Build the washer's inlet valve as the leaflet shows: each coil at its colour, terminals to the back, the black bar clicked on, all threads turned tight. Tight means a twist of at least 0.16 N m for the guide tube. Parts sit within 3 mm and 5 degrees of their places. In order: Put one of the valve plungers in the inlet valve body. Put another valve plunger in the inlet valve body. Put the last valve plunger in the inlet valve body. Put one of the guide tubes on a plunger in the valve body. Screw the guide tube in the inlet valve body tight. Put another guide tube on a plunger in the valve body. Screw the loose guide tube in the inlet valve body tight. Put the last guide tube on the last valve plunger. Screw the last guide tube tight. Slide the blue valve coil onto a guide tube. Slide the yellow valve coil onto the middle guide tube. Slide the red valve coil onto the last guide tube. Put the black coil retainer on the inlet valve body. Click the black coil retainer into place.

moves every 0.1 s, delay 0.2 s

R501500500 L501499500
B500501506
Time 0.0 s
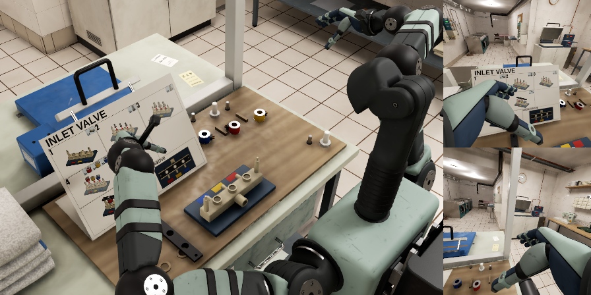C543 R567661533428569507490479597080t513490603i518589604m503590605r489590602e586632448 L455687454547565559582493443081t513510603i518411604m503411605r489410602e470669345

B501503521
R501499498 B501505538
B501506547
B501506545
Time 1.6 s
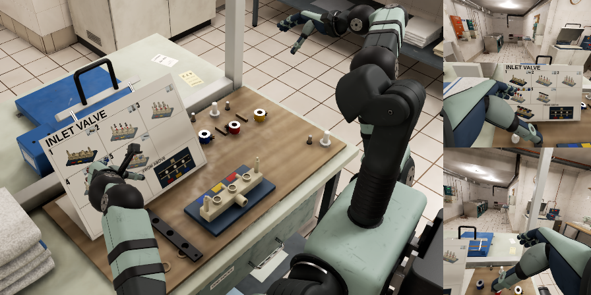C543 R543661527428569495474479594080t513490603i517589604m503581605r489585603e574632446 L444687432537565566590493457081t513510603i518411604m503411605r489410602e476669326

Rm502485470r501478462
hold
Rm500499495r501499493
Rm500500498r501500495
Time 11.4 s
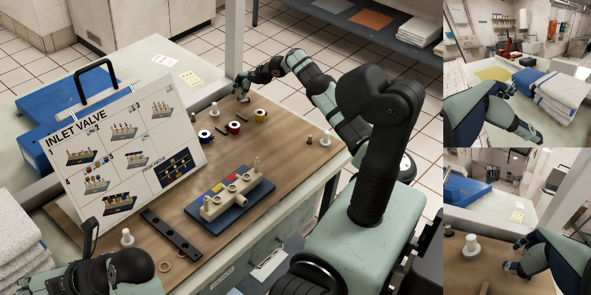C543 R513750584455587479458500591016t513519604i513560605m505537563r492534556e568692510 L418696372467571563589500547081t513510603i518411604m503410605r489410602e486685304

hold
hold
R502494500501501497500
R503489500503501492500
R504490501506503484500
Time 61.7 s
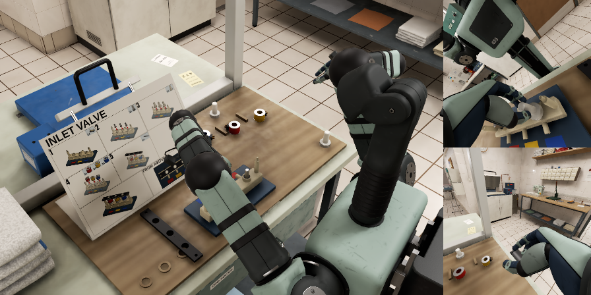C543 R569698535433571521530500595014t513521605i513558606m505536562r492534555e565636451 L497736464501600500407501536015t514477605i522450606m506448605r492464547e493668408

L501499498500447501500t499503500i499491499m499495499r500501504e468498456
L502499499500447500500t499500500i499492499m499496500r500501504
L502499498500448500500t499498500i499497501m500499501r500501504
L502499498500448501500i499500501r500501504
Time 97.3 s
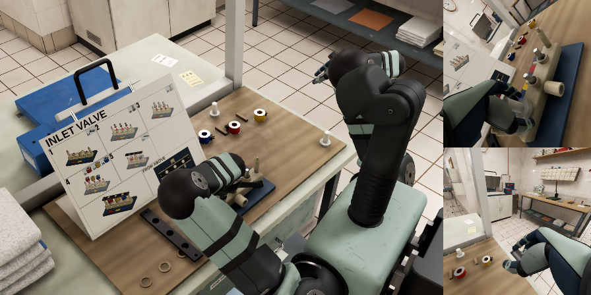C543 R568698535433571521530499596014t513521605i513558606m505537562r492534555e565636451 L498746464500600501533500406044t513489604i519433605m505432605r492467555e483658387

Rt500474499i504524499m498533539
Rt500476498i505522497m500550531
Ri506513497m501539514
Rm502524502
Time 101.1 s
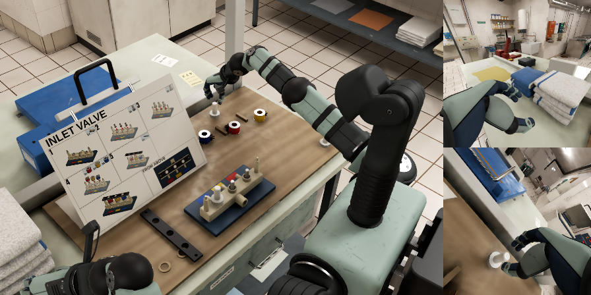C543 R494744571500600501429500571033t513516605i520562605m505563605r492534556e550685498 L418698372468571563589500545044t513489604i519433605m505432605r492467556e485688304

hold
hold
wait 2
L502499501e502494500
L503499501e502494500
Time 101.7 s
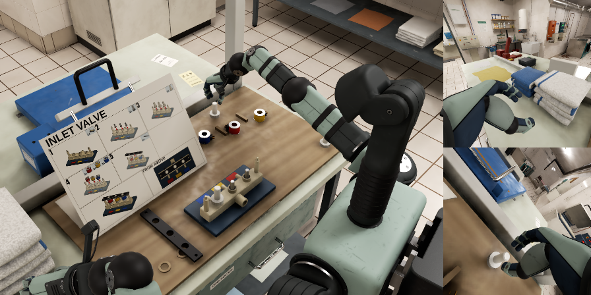C543 R494744571500600501429500571033t513516605i520562605m505563605r492534556e550685498 L418698372467571563589500546044t513489604i519433605m505432605r492467556e485688304

Le500497501
L502499500
R502500499
R502501499
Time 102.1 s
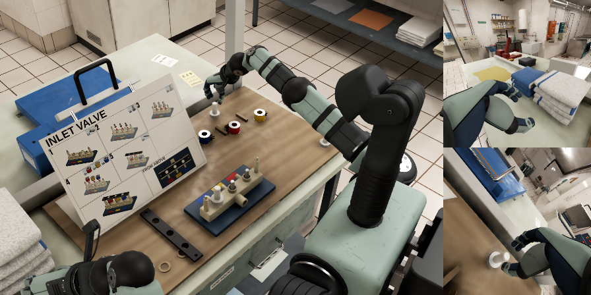C543 R494744571500600501429500571033t513516605i520562605m505563605r492534556e550685498 L418697372467571563589500546044t513489604i519433605m505432605r492467556e486687304

R502507500
R502513500
R502513500
R501509499
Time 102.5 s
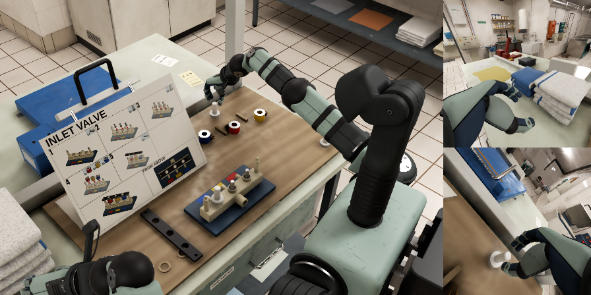C543 R494746572500600501429500571033t513516605i520562605m505563605r492534556e550686498 L418697372467571563589500546044t513489604i519433605m505432605r492467556e486687304

R501504499
R502502499
hold
hold
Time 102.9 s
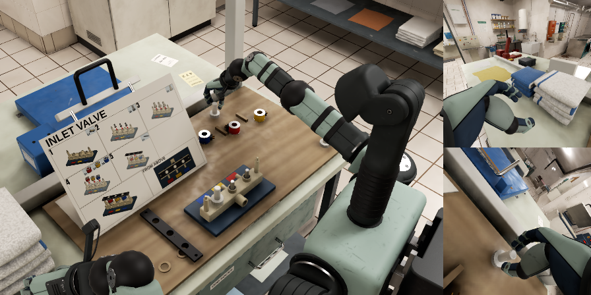C543 R494750572500600501429500571033t513516605i520562605m505563605r492534556e550688498 L418698372467571563589500546044t513489604i519433605m505432605r492467556e486687304

Rt500502500i500499500m500498500
Rt500505500i500496500m500495500
Rt500505500m500495500
Rt500505500i500496500m500495500
Rt500505500i500496500m500495500
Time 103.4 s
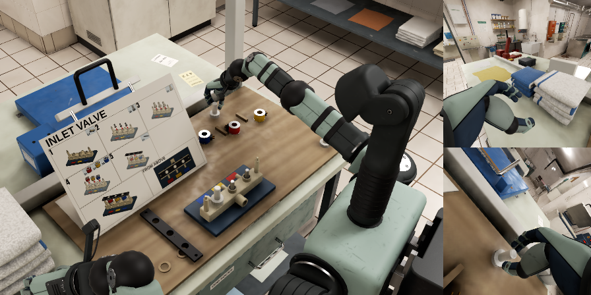C543 R494750572500600501429500571028t513519605i520560605m505560605r492534556e550688498 L418697372467571563589500546044t513489604i519433605m505432605r492467556e486687304

Rt500504500i500496500m500495500
Rt500504500i500496500m500495500
Rt500504500i500496500m500495500
Rt500505500i500496500m500495500
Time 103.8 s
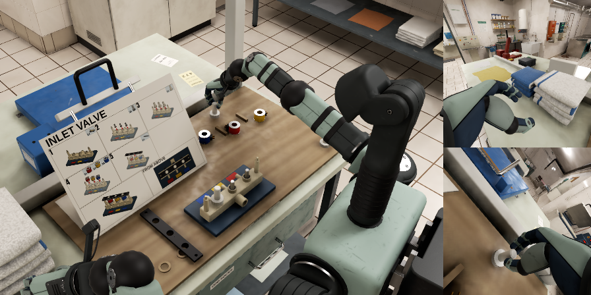C543 R494750572500600501429500571017t513525605i520555605m505554605r492534556e550688498 L418697372467571563589500546044t513489604i519433605m505432605r492467556e486687304

Rt499500500i500496500m500500499
Rt500503499i500499500m500498499
Rt500508497i499498499m500496498r500500499
Rt501511497i499497499m500495499r500500497
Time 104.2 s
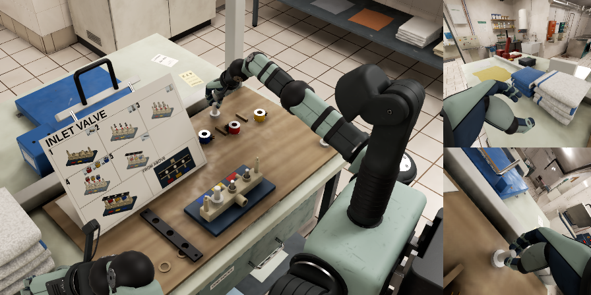C543 R494750572500600501429500571013t513525605i520552606m505551605r492534556e550688498 L418697372467571563589500546044t513489604i519433605m505432605r492467556e486687304

Rt501508498i499497499
hold
Rt500507498r500500498
Rr500500498
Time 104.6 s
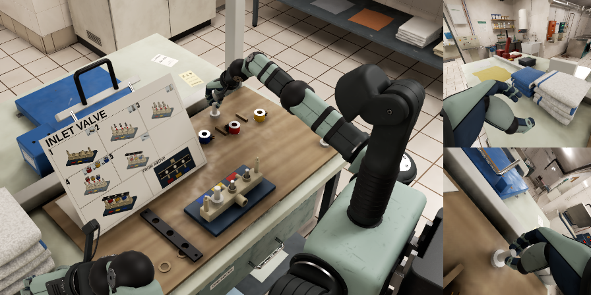C543 R495750572500600501429500571012t513527605i520553605m506551606r492534553e550688498 L418697372467571563589500546044t513489604i519433605m505432605r492467556e486687304

hold
Rt500508498r500500498
R501498499r500500498
R502487498i500496499m499496498r500500498
R502476496499499500500r500501498
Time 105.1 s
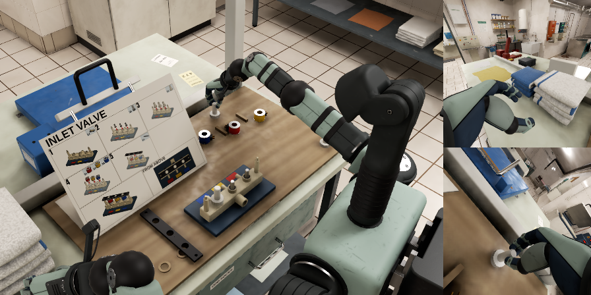C543 R494750572500600501429500571012t513527605i520553605m506551606r492534550e550688498 L418697372467571563589500546044t513489604i519433605m505432605r492467556e486687304

R503474485499494500500
R506478472500488500500
R507480455500482500500t500509498r499501499
R509481443500477500500t500509497
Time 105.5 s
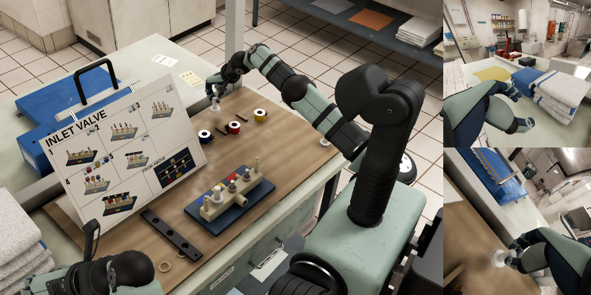C543 R495740566500600500423500564011t513527605i520552605m505550605r492535548e548679493 L418697372467571563589500546044t513489604i519433605m505432605r492467556e486687304

R510482438500475500500t500510497m500495498
R510482437500474500500i499495498r500501499
R510484438500474500500e502471471
R510485437499474499500e513465475
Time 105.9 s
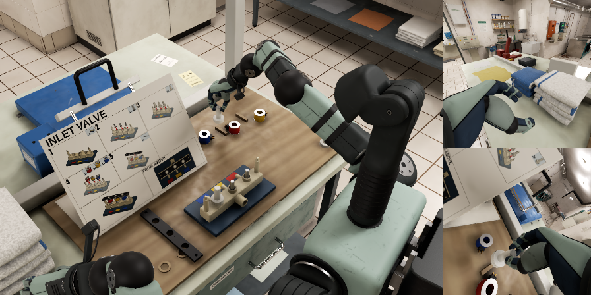C543 R499732540500600501406499533011t513528604i520552605m505550605r491536547e542666476 L418698372467571563589500546044t513489604i519433605m505432605r492467556e486687304

R510486436499473499500e519464477
R510487436499473499500e522467479
R510489436499473500500e525469481
R510490436500473500500e526473482
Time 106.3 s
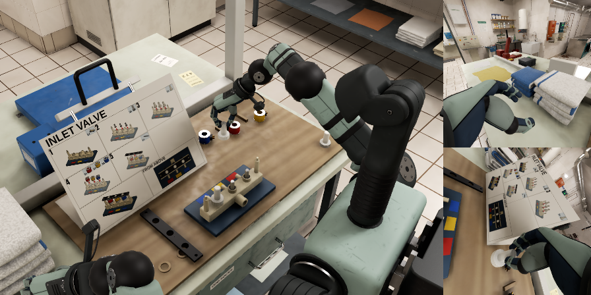C543 R502727516500600501400500499011t513528604i520552605m505550605r491537547e547654467 L418697372467571563589500546044t513489604i519433605m505432605r492467556e486687304

R509491437500473499500e524478483
R509492441499475499500e517484483
R508494452499479500500e513489488
R506498465500484500500t500508497i499496499m500496498e509493492
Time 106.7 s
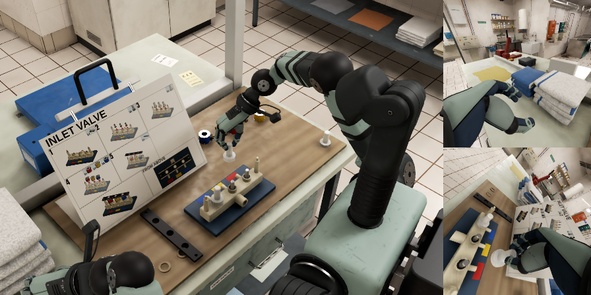C543 R506723488500600501408500461011t513528604i520552605m505550605r491537547e557642457 L418697372467571563589500546044t513489604i519433605m505432605r492467556e486687304

R504506479500490500500t499507498i499497499
R503512489m500497499r500499501
R502513496499499499500
R502510499t500507498
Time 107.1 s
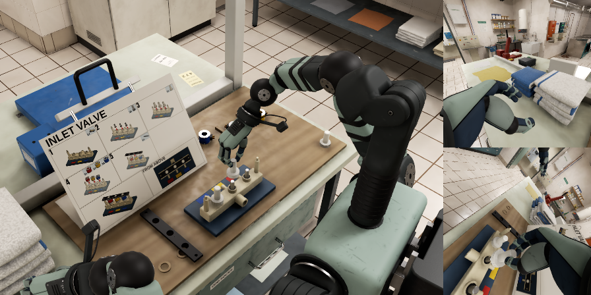C543 R508724475499600501418500443011t513527604i520552605m505550605r491537547e561638453 L418697372467571563589500546044t513489604i519433605m505432605r492467556e486687304

R501506500
R501503500e502500505
hold
hold
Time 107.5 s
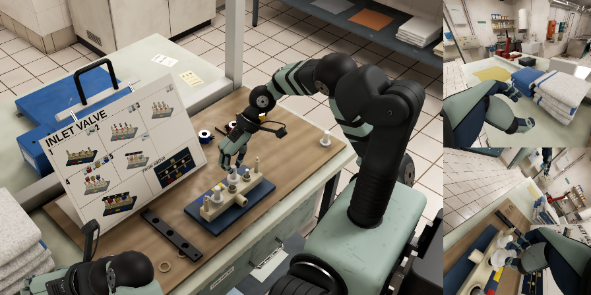C543 R508728474501600500418500443011t512527604i520552605m505551606r491536548e559640454 L418698372467571563589500546044t513489604i519433605m505432605r492467556e486687304

hold
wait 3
R502500501
hold
hold
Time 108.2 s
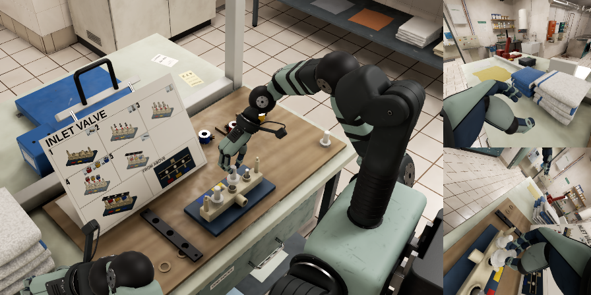C543 R508728474500600500418500443011t512527604i520552605m505551606r491536548e560639454 L418698372467571563589500546044t513489604i519433605m505432605r492467556e486687304

R501499501
hold
R502500500500500501500
R502501501501500503500
R502503501501500504500
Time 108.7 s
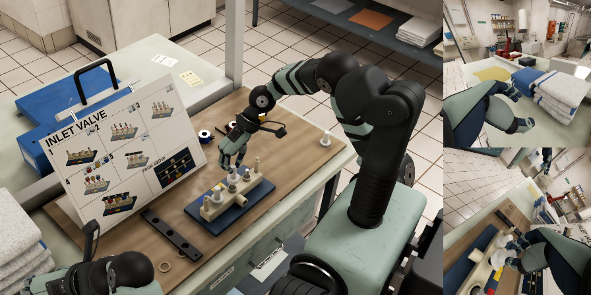C543 R508728474500600500418500443011t512527604i520552605m505551606r491536548e560639454 L418698372467571563589500546044t513489604i519433605m505432605r492467556e486687304

R502508501501500503500
R501512501
R501513500
R502512500
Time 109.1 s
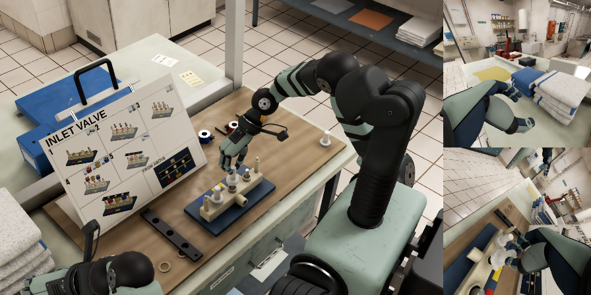C543 R508731475496600501418498443011t512527604i520552605m505551606r491536548e559640455 L418697372467571563589500546044t513489604i519433605m505432605r492467556e486687304

R502509500
R501506500
R501504500
R501501500500504500500e504498503
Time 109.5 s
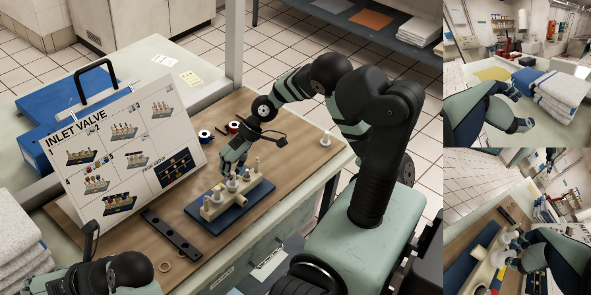C543 R508735475496600501418498443011t512527604i520552605m505551606r491536548e557642457 L418698372468571563589500546044t513489604i519433605m505432605r492467556e486687304

R501500500500523500500e516488493
R502499500500544500500e526481481
R502499499500552500500e527481474
R502500499500552501500t503508498i499496499m500496498e520487469
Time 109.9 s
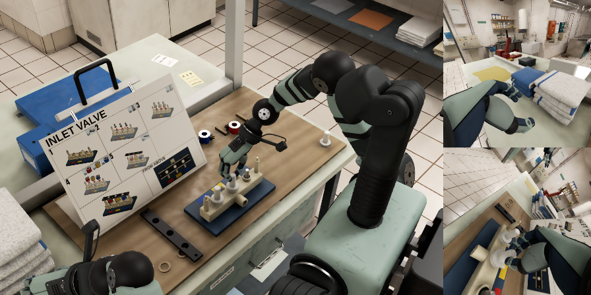C543 R507736475497600502407498464011t512527604i520552605m505550605r491536548e563637453 L418697372467571563589500546044t513489604i519433605m505432605r492467556e486687304

R502500499500551501500t504509498m500495498e511494465
R502500499500550500500t505510498i499496499e502500466
R501500499500551500500i499495499r500501499e494504475
R501500499500554500500e485507489
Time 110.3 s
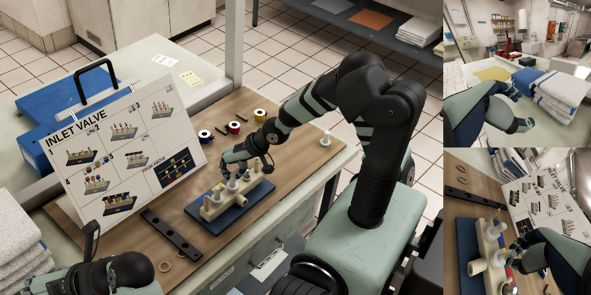C543 R508737474499600504408498539011t510528604i520552605m505551605r491536548e569634440 L418698372467571563589500546044t513489604i519433605m505432605r492467556e486687304

R500500499500555500500e477511505
R500500499500555500500e469516518
R501500499500548500500e469518521
R501500499499537500500e473517518
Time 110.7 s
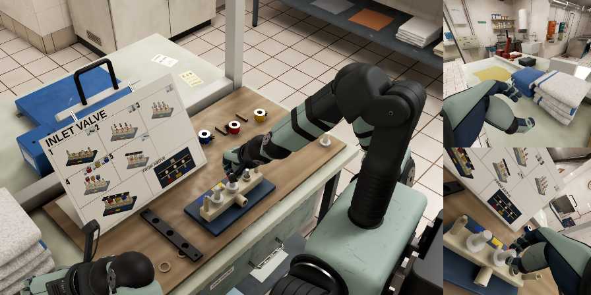C543 R508736474502600504454497589011t511528605i520552605m505551606r491537547e564636439 L418697372467571563589500546044t513489604i519433605m505432605r492467556e486686304

R501500499499522500500
Re491507504
R502500499500502499500t505509497m500494497
hold
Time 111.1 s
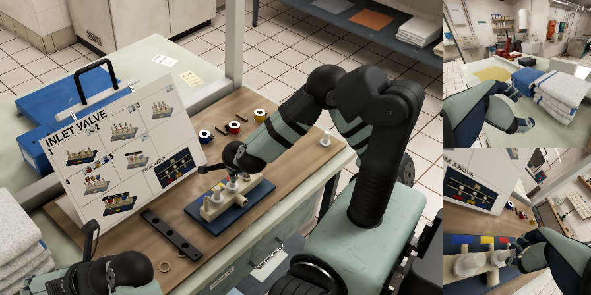C543 R508736474503600503509497600011t511528605i519552605m505550606r491537547e553643446 L418698372467571563589500546044t513489604i519433605m505432605r492467556e486686304

Rt504508497m500495497
R501500500498500501500t501504499i500498499m500498499
R501500501497501503500t499500500i500501500m500501500e501500512
R501500501498500503500t499499500e501501514
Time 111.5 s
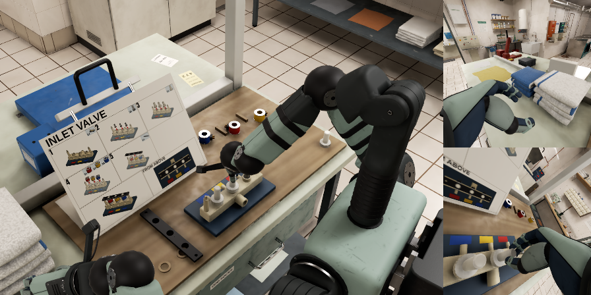C543 R508736474504600503509497600011t513528604i520553605m505550605r491537547e553643446 L418697372467571563589500546044t513489604i519433605m505432605r492467556e486687304

R501500501499497502500m500501500e500501511
R501500501500482500500t500499500i500501500m500501500
R501499501500462500500t500498500i500502500m500503500
R502499500500451500500t501494500i500506500m500507500r500499501e530487526
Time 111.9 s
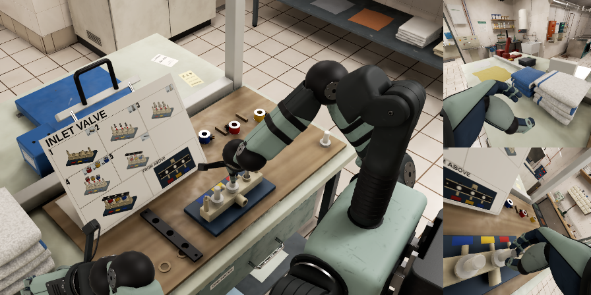C543 R508737474500600500504500600014t511526605i520554605m505552605r491537547e556641452 L418697372467571563589500546044t513489604i519433605m505432605r492467556e486686304

R503499500500448501500t501494500i500504500m500507500r500499504
R502499501500448501500t501497500i500502500m500504500r500499504
R501499502501450500500i500499500m500501500r500499505
R501499501501451500500m500499500r500499504
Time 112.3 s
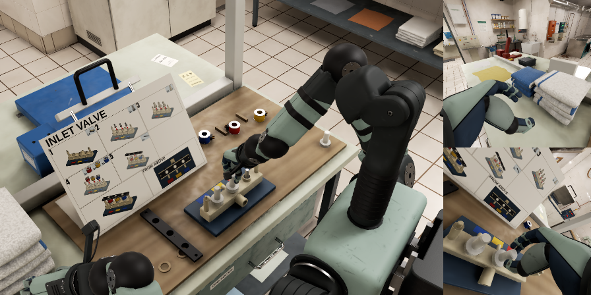C543 R508737474500600500437500577025t512521605i520559605m505559605r491535549e570637467 L418697372467571563589500546044t513489604i519433605m505432605r492467556e486686304

R502499501500451500500r500499504
R502499502500451500500m500499500e535529552
R502500502501450500500
R501500501501448500500
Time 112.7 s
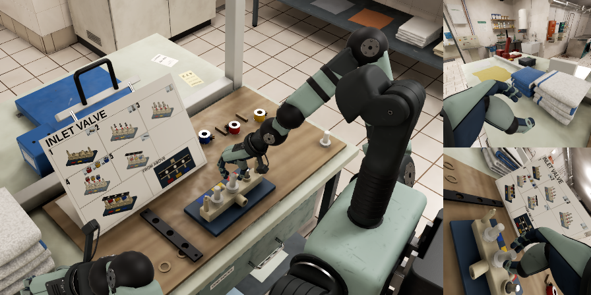C543 R508736474501600500401501515024t512521605i520557605m505558605r491534554e587646490 L418698372468571563589500546044t513489604i519433605m505432605r492467556e486687304

R500500500500447500500
R501500500500447500500
R501500500500447501500
R501500500500447500500
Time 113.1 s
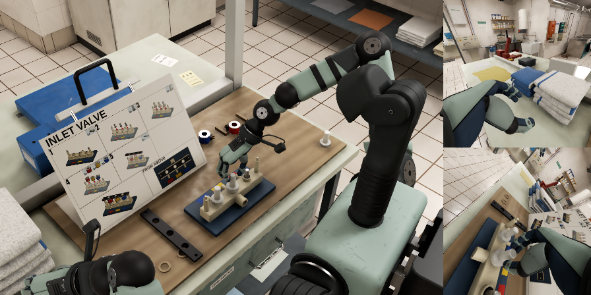C543 R508736474500600500414500449024t512521605i520557605m505558605r491534555e589653498 L418697372467571563589500546044t513489604i519433605m505432605r492467556e486687304

R501500500501448500500
R501500499500448500500
R501500499500448500500
R502500499500448500500
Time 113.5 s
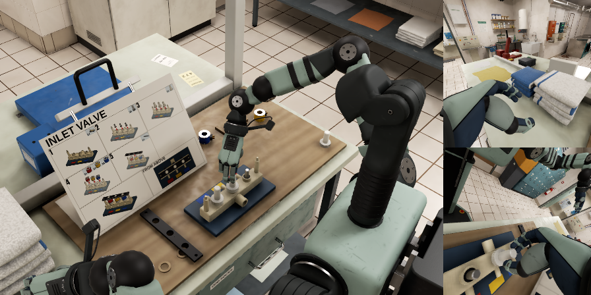C543 R507737475500600500476500403024t512521605i520557605m505558605r491534555e575655496 L418698372467571563589500546044t513489604i519433605m505432605r492467556e486687304

R502499499501448500500
R502500499501447500500t500504500i500496500m500497500
R501500499501447500500t500505500i500495500m500495500
R501500499500457499500t500505500i500494500m500495500
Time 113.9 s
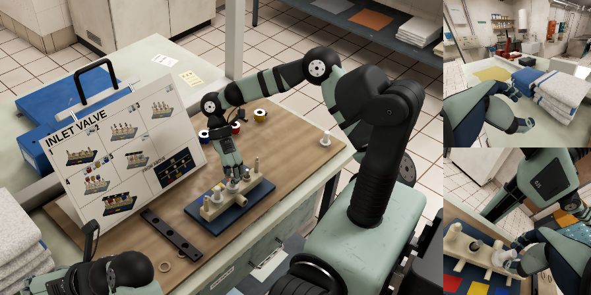C543 R507736475499600500560500420024t512521605i520557605m505558605r491534555e552655478 L418698372467571563589500546044t513489604i519433605m505432605r492467556e486687304

R502499499500478499500t500505500i500494500m500495500
R502499501500494500500t500505500i500499500m500495500
R502500502t500500499m500494500
R502500501500511501500t501503499i500496499m500499499
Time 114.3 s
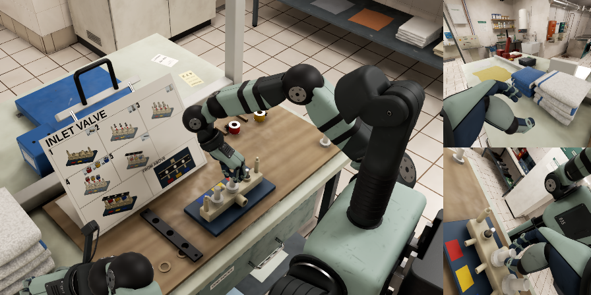C543 R507736474501600500591499459013t512526605i520552606m505552606r491534555e545655466 L418698372467571563589500546044t513489604i519433605m505432605r492467556e486687304

R502500501500531500500t502508498i499492498m500497498
R502500502500546500500t502514496i499491497m500495497r500500498
R502500502500551500500t502512497i499493498
R502499501500551500500t504512497r500500498
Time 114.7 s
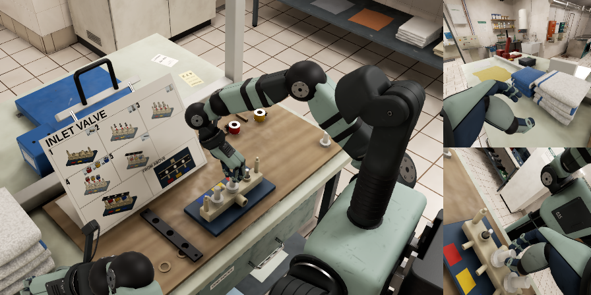C543 R507736474500600500575500434011t511527604i520551606m505551605r491534555e551655478 L418698372468571563589500546044t513489604i519433605m505432605r492467556e486686304

R502499501500551501500t505513496i498492498m499493497r500500498
R502499501500551501500t506514495i498491497m499492496r500500498
R502499501499551500500r500500498
R502499501499551500500r500500498
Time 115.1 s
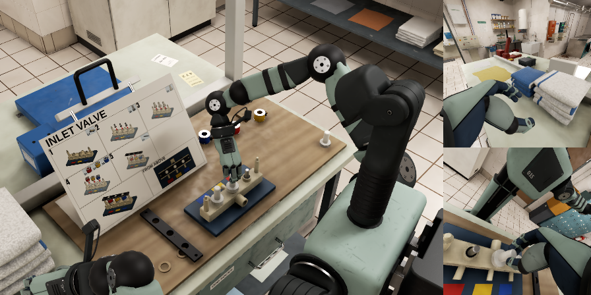C543 R507737474500600500518500402010t510528604i521551606m506551605r491534553e564655489 L418698372468571563589500546044t513489604i519433605m505432605r492467556e486687304

R503499501500551501500r500500498
R503499500500551501500e535496507
R502499500500551500500r500501498
R502498500500550500500
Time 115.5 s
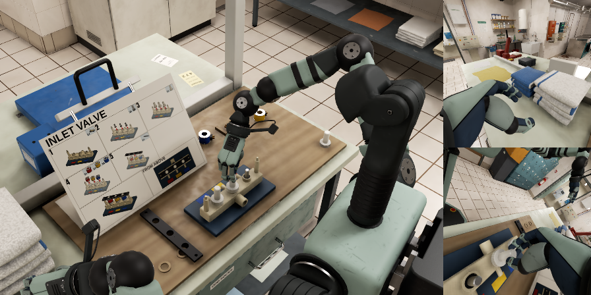C543 R507737474500600500438500422009t511529604i521551606m505550605r491534550e585653497 L418698372468571563589500546044t513489604i519433605m505432605r492467556e486687304

R502498499500550501500
R502499499500551501500t506514495m500493497r500501499
R502499499500551500500e478475464
R502499499500551500500e468482464
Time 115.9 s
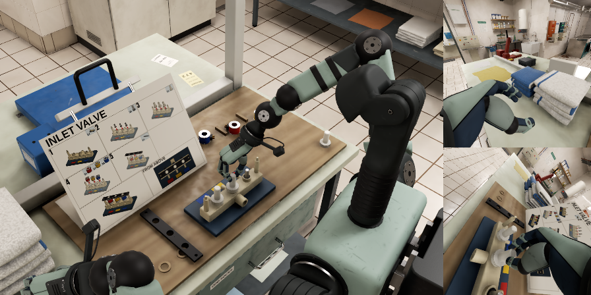C543 R508737474500600500403500476009t511528604i521551606m505550605r491535548e589649494 L418697372467571563589500546044t513489604i519433605m505432605r492467556e486687304

R501499498500550500500e461486460
R501499498500550500500i497490496
R501499499501551500500
R500499499501551500500
